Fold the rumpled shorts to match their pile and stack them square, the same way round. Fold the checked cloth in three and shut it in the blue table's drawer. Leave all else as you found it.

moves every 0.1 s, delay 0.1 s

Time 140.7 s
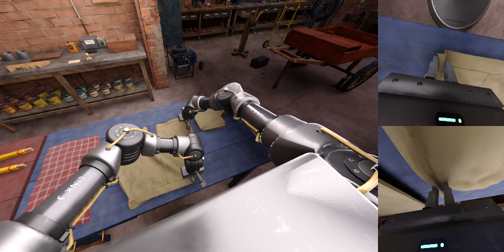C551 R492679409482585549406500465014e544580347 L506680302500600497404499471015e452583298

hold
R500502500500500500497
hold
L501503500500500499495
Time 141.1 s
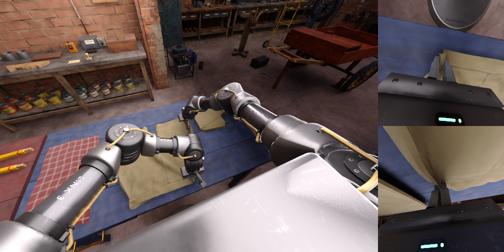C551 R492679409482585550406500465004e544580347 L506680302500600497404499471010e452583298

L501503500500500499495
hold
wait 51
R499497500 L500499500
R498490499 L499493499
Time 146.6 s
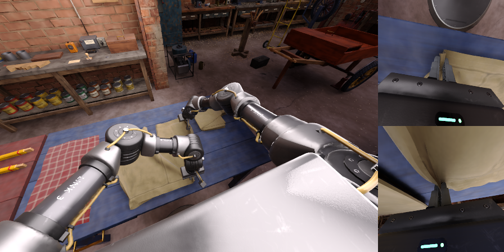C551 R492679409482585549406500465004e544580347 L506680302501600497404500471009e452583298

R497482498 L497486497
R496475497 L495480496
R493472495500501500500 L492476494499501500500
R491470494500503500500 L490474494499502501500
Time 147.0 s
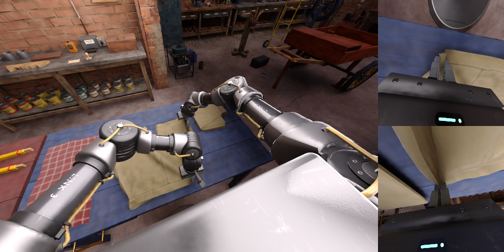C551 R490670407482585550406500466004e546573349 L504673300501600497404500471009e447579300

R490470493500505499500 L488474493499504500500
R489471492500507499500 L487475492499505500500e487479506
R487472490500507500500 L485475491499506500500e487473507
R485473489500507500500 L485476489499506500500e487474506
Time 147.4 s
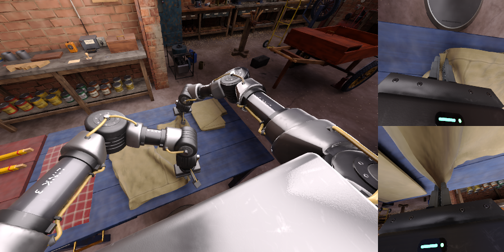C551 R485656403487585551403500475004e544565350 L498660297501600496402500479009e442570303

R486476489500506500500 L485479489499505500500e486480504
R486478490500506500500 L486481491499504500500e488480503
R488484491500505500500 L488485493499503500500e491481502
R491489494500503500500 L491490494499503500500e495482502
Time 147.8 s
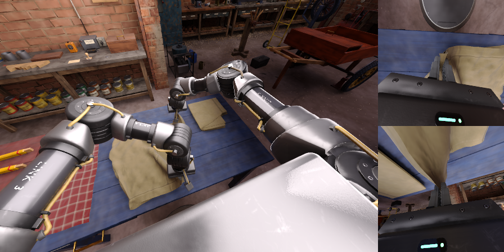C551 R480649400491585552402500482004e539561350 L493654293501600495401500484009e437562304

R496494497500502500500 L495494496e498489501
hold
R500499500
hold
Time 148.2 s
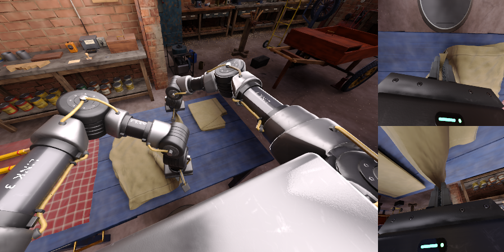C551 R479647399491585552401500484004e538560349 L491653292501600495401500486009e436559304

hold
L500500500
R500500500
hold
R499501500
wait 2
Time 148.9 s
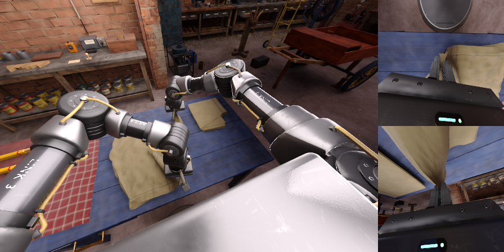C552 R478648399491585552401500484004e537560349 L491653292501600495401500485009e436559304

hold
hold
B501500503
B503500514
B507500529
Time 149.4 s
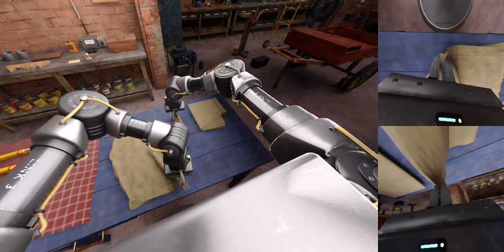C551 R478647399491585552401500484004e537560349 L491653293501600495401500486009e436559305

R497500500 L498500500 B511500544
B514501556
B516501565
R498500500 B517501570
